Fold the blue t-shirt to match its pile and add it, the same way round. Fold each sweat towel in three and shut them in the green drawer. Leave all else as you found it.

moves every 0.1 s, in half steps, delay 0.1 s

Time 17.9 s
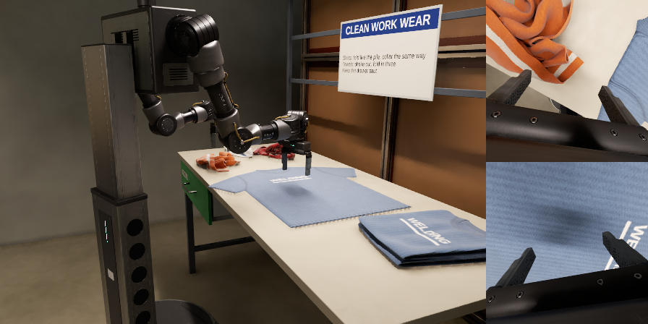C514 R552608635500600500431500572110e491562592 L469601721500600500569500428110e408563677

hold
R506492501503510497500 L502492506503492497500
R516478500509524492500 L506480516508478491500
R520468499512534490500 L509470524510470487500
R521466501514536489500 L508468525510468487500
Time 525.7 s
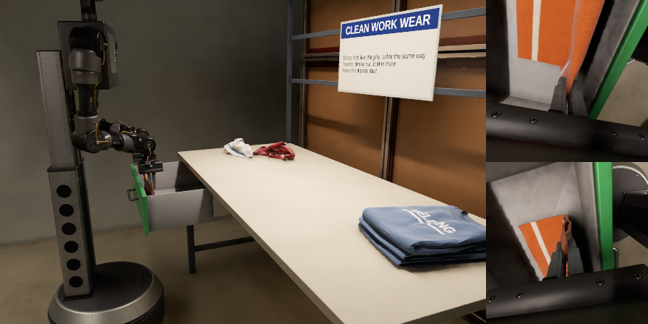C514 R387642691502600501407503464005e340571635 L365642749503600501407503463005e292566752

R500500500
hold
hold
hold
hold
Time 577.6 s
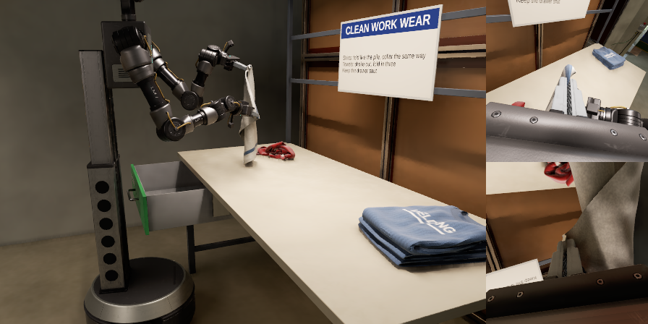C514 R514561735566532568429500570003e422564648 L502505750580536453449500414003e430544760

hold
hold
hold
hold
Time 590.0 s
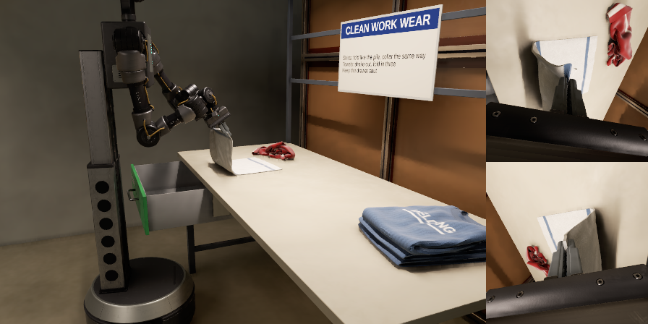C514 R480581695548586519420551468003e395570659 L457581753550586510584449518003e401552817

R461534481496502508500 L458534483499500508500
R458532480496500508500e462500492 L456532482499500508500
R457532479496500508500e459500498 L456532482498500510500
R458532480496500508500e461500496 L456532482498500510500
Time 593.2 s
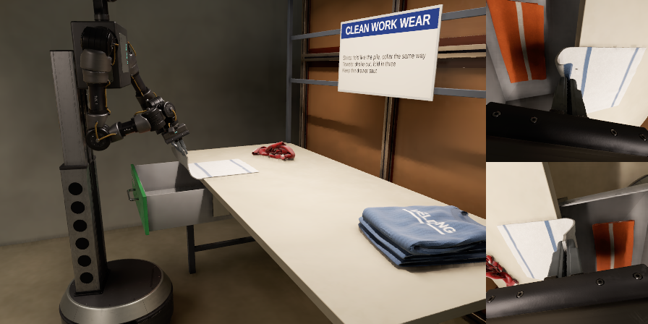C514 R431598680535593514414538466003e347570647 L408598739536593507591463519003e364557808

R544502518 L544502518
R547504519498500501500 L547502519502500499500
R547508516 L548510520503498497500
R548514517 L551516520502496496500
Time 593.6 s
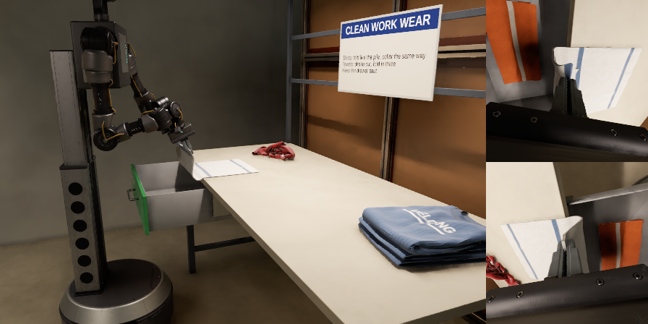C514 R438599684535593513414537466003e356571647 L415598742536593507591463519003e361559805

R549520519 L551520520502494496500
R552522519500500503500 L552520519501494494500
R549526519 L552526519501494494500
R547530519 L548532520502494496500
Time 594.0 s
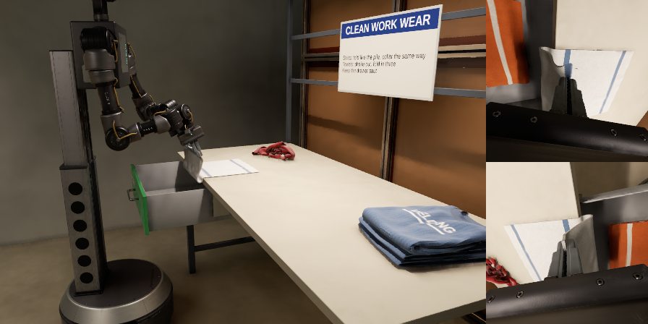C514 R448602687534593513413536466003e369570643 L425602745538592509589461522003e359562801

R545534517 L547532519503494495500
R544534516 L544532518503494495500
R537538513500500503500 L538532515501494494500
R529542510 L530532514499494496500
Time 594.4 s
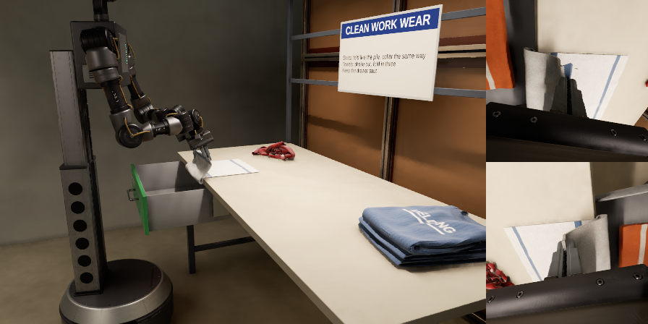C514 R458609691534593513413536466003e383567637 L435609749540591512587458525003e357564795

R525544511500500503500 L526530512500494497500
R522540508 L525528511502494496500
R514526504 L516518507
L508506504
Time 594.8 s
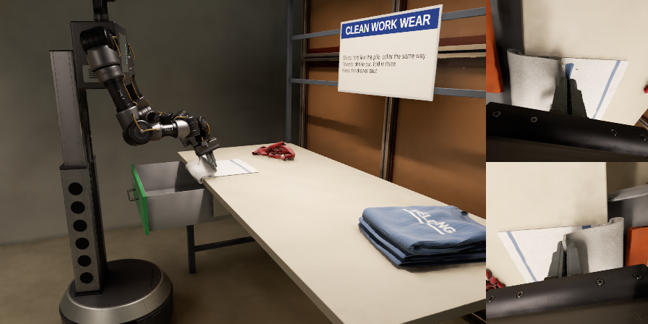C514 R463618694532594512412534466003e392565635 L440616752542590514585456528003e356566789

R500500500498500501500
hold
hold
hold
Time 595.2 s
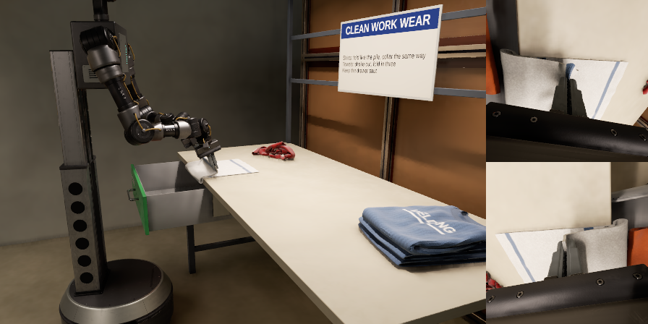C514 R464619694531594512412534466003e393564635 L441617752542590514585456528003e356566789

R504504499496500511500 L503500500
R507506499491500523500 L504502502
R507506502489500530500 L505502503502500499500
R505506503487500531500 L505502506
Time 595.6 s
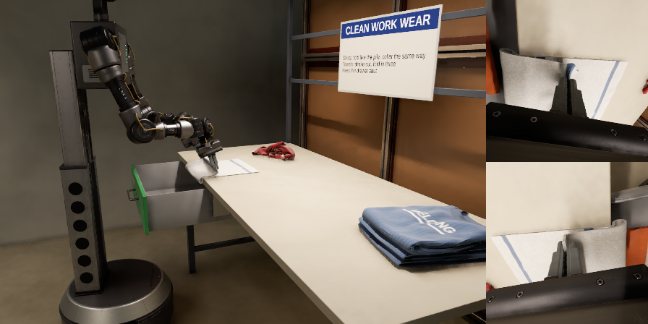C514 R465620694524597509410526465003e394564641 L441617752542590514585455528003e356566789

R507506502489500530500 L505502506500498497500
R506506501489500530500 L505502503
R504504499487500529500 L505502503
R507504499487500529500 L504502502502500499500
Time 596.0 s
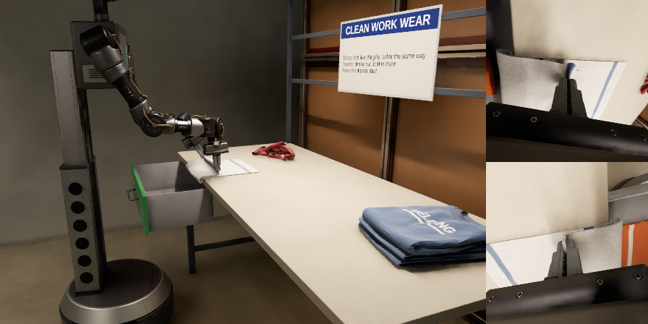C514 R466621694502600502407503463003e403558654 L443617753544589514584454528003e357566789

R508504501489500527500 L504502502
R507504502489500527500 L504502505500498497500
R507504502487500529500 L504504505500498497500
R506502501489500527500 L503504503
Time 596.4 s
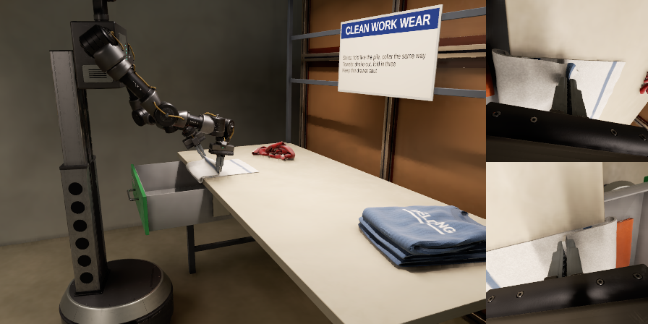C514 R467623695482598494409481464003e416547661 L444618753544588515584453528003e357566789

R503498497493500516500 L504502502502500499500
R502498496 L501500502
hold
hold
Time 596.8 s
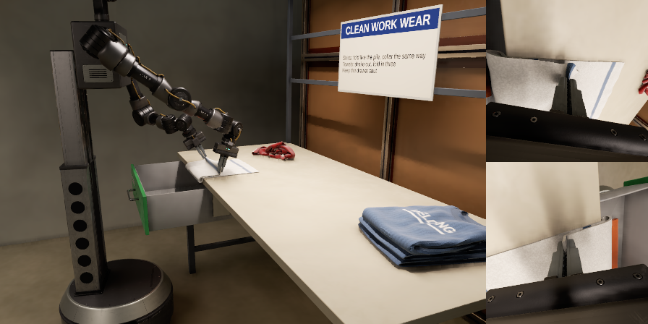C514 R468623695469594489412467465003e428533667 L445619753545588515583452528003e357566789

hold
R499502498499500498537 L500500503500500500540
L500502503500500500540
R499500498500500500500 L498500501500500500540
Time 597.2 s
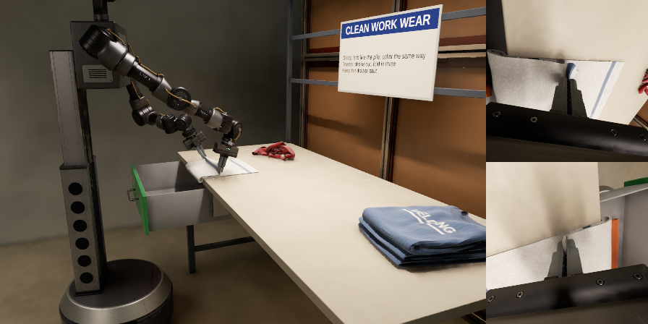C514 R468623695470595488412468465003e428534667 L444618753545588515583452528003e357566789

L499498498500500500540
R500500500 L499498498500500500530
L502500499
hold
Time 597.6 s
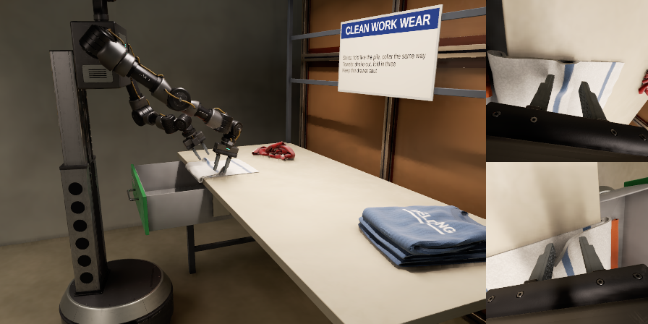C514 R468623694470595488412468465040e428534667 L444618753545588515583452528048e357566789

R505498503 L500496500
R515494506502500496500 L500490500
R522492508502500493500 L503486500
R522492508502500493500 L503486500
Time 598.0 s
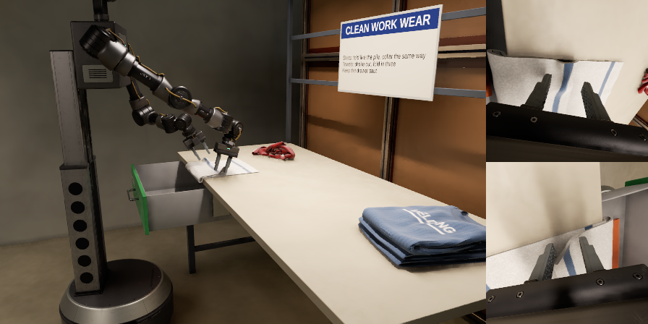C514 R469622695471595489412469465040e428532668 L444617753545588515583452528050e357566789

R520486509504500492500 L501482502502500499500
R516480507505500488500 L500478500
R511474504506500485500 L500474500502500496500
R510472502506500485500 L499474498502500496500
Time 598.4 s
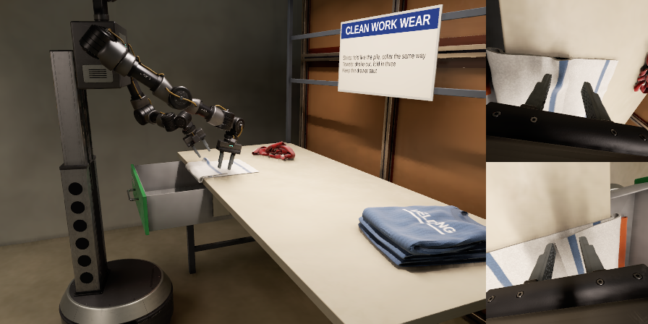C514 R474619697477597491410476464040e428534666 L445614754546587516583451528050e359565791

R511472501506500485500 L500474500502500496500
R511472504506500485500 L501474502502500496500
R508480504504502489500 L500482500500500497500
hold
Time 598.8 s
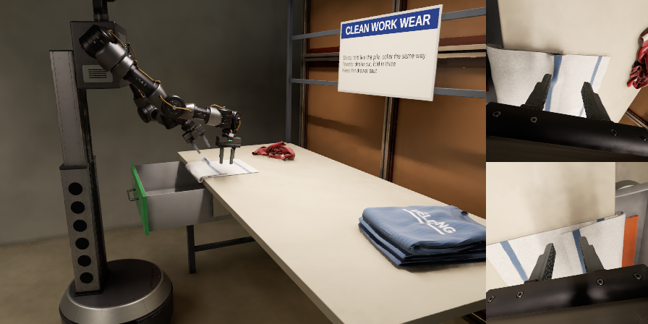C514 R476614698487599495408486464040e421542663 L445609753548586516582449527050e364562797

R500498500502500499500 L499498498
hold
R500500500
L500500500500500500486
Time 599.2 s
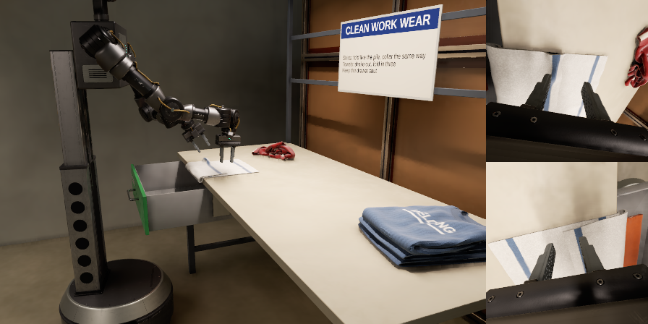C514 R476612698491600497407490464040e420544662 L445607754549585517581448527050e364561797

L501504502498498507500
L500512503494498518500
L497520505492496525500
L495522507490496526500
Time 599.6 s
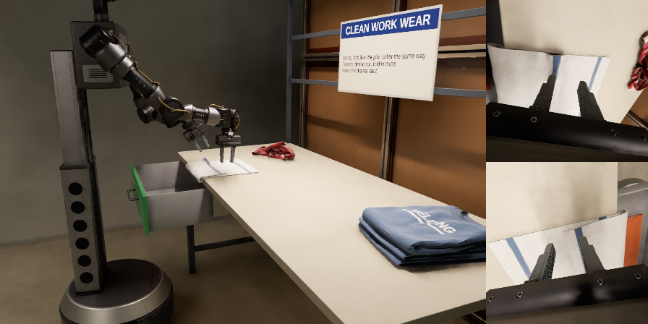C514 R477612698491600497407490464040e420543662 L445608754546587516583451528036e361564792

L496522508490496526500
L496522508490496526500
L496520508490496529500
L495520507490496529500
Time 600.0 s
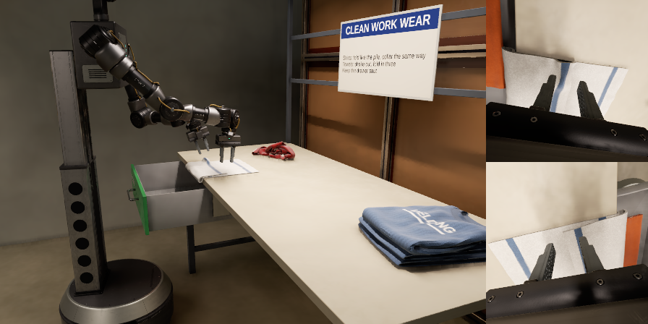C514 R476612698491600497407490464040e420543662 L444613755526596510590472534036e358568776

L497524505491498523500
L497532503493500519500
L498538501496500517500
L501540502494500515500
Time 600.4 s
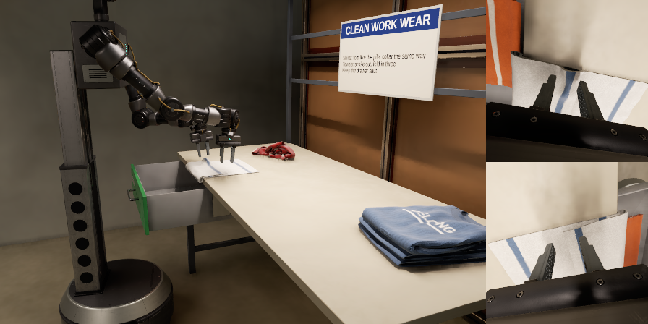C514 R477612698491600497407490464040e420543662 L443618757510599503593490536036e363567767

L501530502496500511500
L500514500
hold
hold
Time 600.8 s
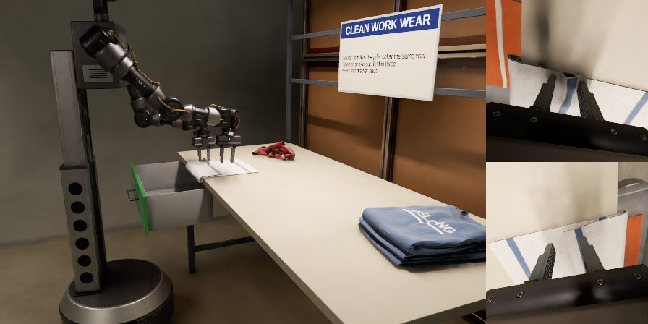C514 R477612698491600497407490464040e420543662 L443625757500600500593500536036e367566763

hold
hold
hold
L500502500
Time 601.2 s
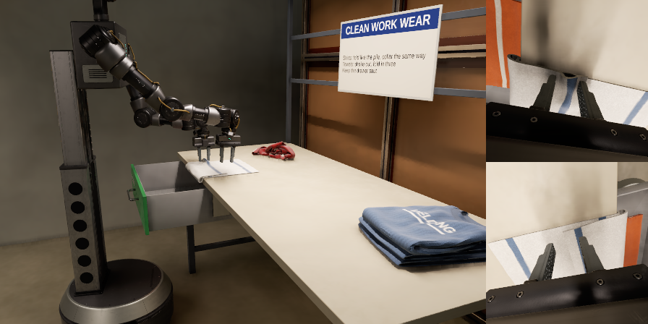C514 R476612698491600497407490464040e420543662 L443625757500600500593500536036e367566763

hold
L499504498
L500504500
L500504500
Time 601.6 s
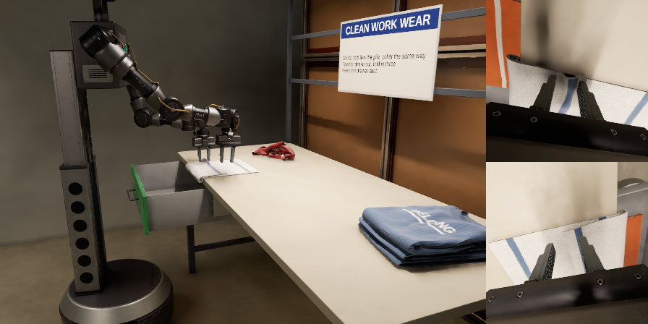C514 R476612698491600497407490464040e420543662 L443625757500600500593500536036e367566763

L501504502500500500508
L504504502
L507504502500500500516
L508504504
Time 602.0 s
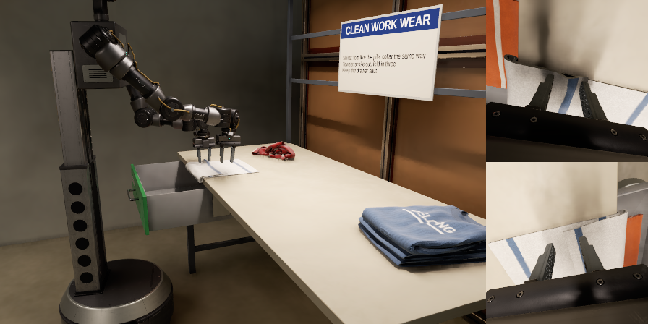C514 R476612698491600497407490464040e420543662 L444626757500600500593500536050e367566763

L508504504500500500508
L509502505
L508502504500500500509
L508504504
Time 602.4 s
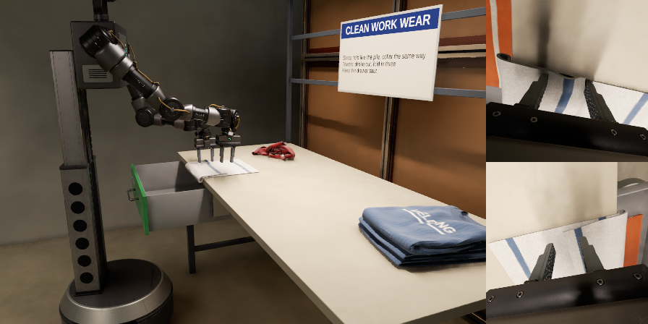C514 R476612698491600497407490464040e420543662 L446626758500600500593500536066e369565763

L508504504
L505502503500500500497
hold
L500502500500500497496
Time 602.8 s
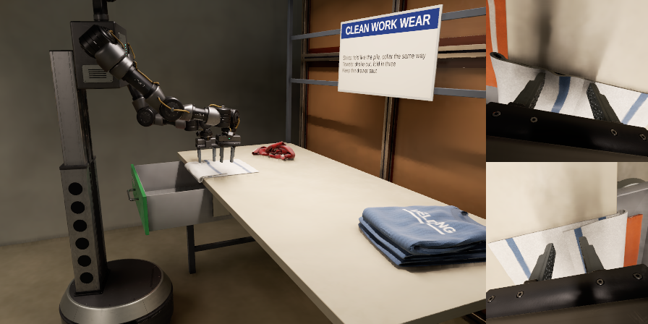C514 R476612698491600497407490464040e420543662 L447627758499600500593501536069e371564762

hold
L500502500502500499503
hold
hold
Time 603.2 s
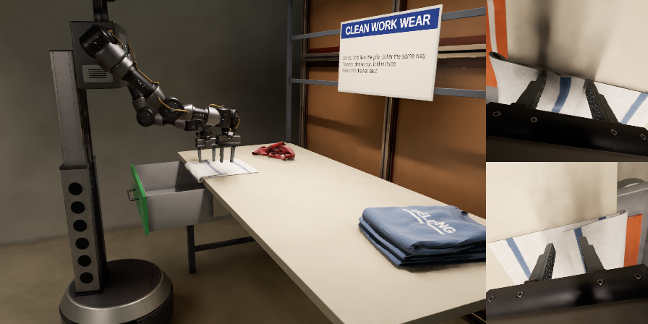C514 R476612698491600497407490464040e420543662 L447627758500600500593500536065e370564763

hold
hold
R498498501502500496532 L500492500500508500504
R496498501504500492500 L500480500500516500500
R494498499505500488500 L498474501499520498500
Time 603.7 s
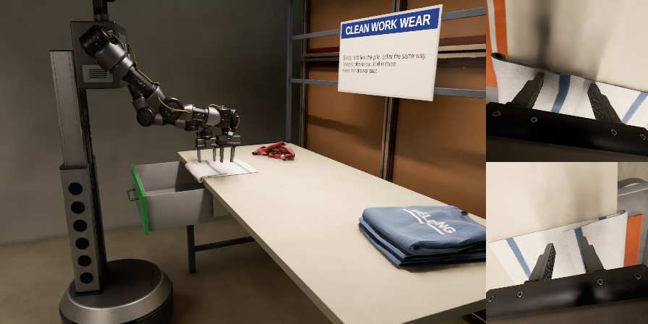C514 R476612698491600497407490464040e420544662 L447627758500600501593500536072e370564763

R494496499504500486500 L498472501499522498500
R492496499506500485500 L497472500500528500500
R489498499506500485500 L497474497503532497500
R487500497506500485500 L495478497503536495500
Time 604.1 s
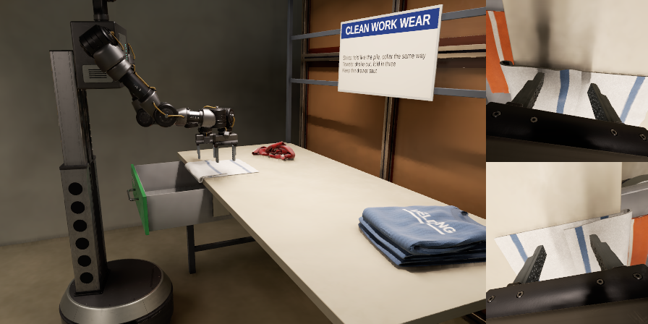C514 R475611698501600501407502464072e413550660 L447620758501600500598499518072e369565764

R489498499506500485500 L495478497503538495500
R486498499506500485500 L494476499503538497500
R487498497507500484500 L496476498503538497500
R487498497507500484500 L495476497502538496500
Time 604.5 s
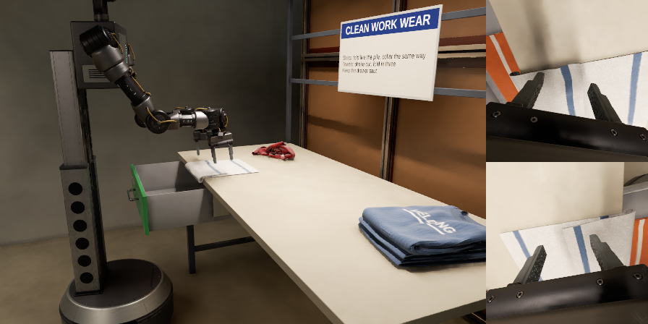C514 R473611698513599505408513464072e406556655 L446616758504600502600496491072e367566766

R489498499506500485500 L495478497502534496500
R492498499 L496486498503522497500
hold
hold
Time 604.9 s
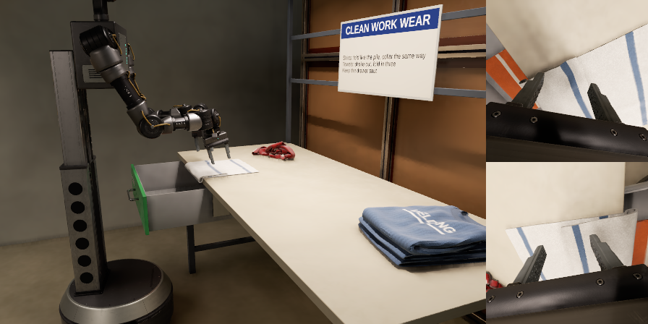C514 R470611697522597509410524465072e400560649 L445611757507600503595494468072e364567767

hold
B499500500
R500500500502500499500 B490500500
B477500500
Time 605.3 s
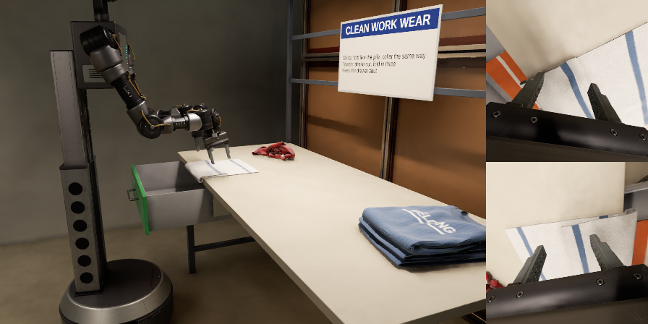C514 R470611698522597509410524465072e400560649 L445611757507600503595494468072e364567767

R493496498 L494496499 B467500500
B468500500
B479500500
hold
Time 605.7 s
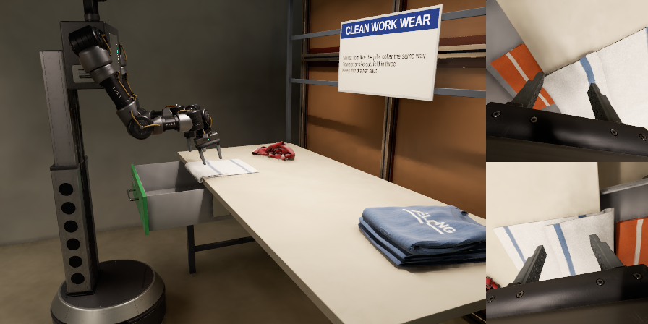C514 R458610695523597509410525465072e388560647 L433611755508600503595494468072e353567765

hold
hold
hold
hold
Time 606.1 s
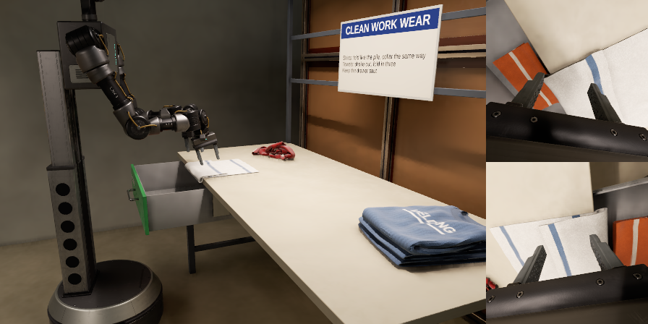C514 R458611695522597509410524465072e387560646 L433612755507600503595494468072e351567765

hold
hold
hold
hold
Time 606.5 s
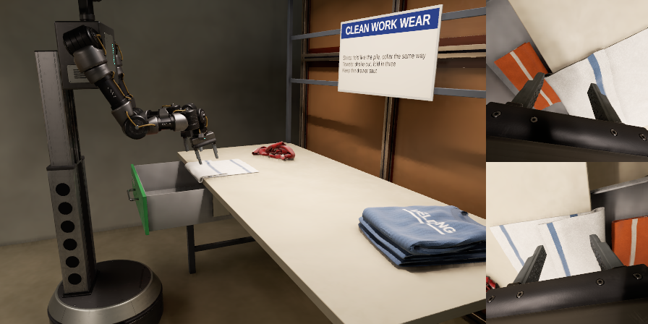C514 R456610695523597509410525465072e386560647 L431611755508600503595494468072e351567765

hold
R492498496502500496500 L492498496505514496500
R488498495504500492500 L489498493511528491500
R488500492502500490500 L491500492514534491500
